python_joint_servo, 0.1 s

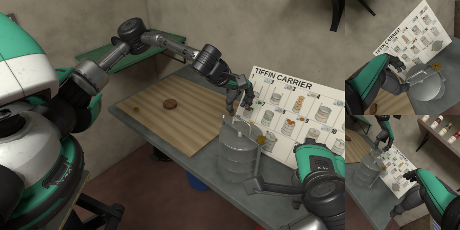R joints 84 7 -36 48 88 -75 -50, 651 38 278, 8 38 -92, 20 90 39, 96, tips 15 -12 123, 21 106 124, 4 106 125, -13 107 122, -28 104 102. L joints 133 57 -116 107 70 -89 90, 545 300 262, 3 3 -100, -73 -68 -4, 40, tips 15 -19 124, 24 -74 126, 6 -75 126, -10 -40 66, -21 -39 59. Torso joints 235. Base. Camera 483 -313 706, -19 78 -60, 98 16 -10
right.servo_j([1.460, 0.117, -0.636, 0.840, 1.528, -1.314, -0.874])
right.gripper.move(0.096)
right.move_thumb(0.015, -0.012, 0.123)
right.move_index(0.021, 0.106, 0.124)
right.move_middle(0.004, 0.106, 0.125)
right.move_ring(-0.013, 0.107, 0.122)
right.move_little(-0.028, 0.104, 0.102)
left.servo_j([2.323, 0.993, -2.018, 1.874, 1.216, -1.546, 1.567])
left.gripper.move(0.040)
left.move_thumb(0.015, -0.019, 0.124)
left.move_index(0.024, -0.074, 0.126)
left.move_middle(0.006, -0.075, 0.126)
left.move_ring(-0.010, -0.040, 0.066)
left.move_little(-0.021, -0.039, 0.059)
torso.move(0.235)
base.move(0.000, 0.000, 0.000)

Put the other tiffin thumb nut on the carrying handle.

right.servo_j([1.460, 0.117, -0.637, 0.842, 1.527, -1.313, -0.873])
left.servo_j([2.371, 1.170, -2.025, 1.997, 1.181, -1.615, 1.541])
left.move_middle(0.006, -0.075, 0.125)
left.move_ring(-0.009, -0.040, 0.066)
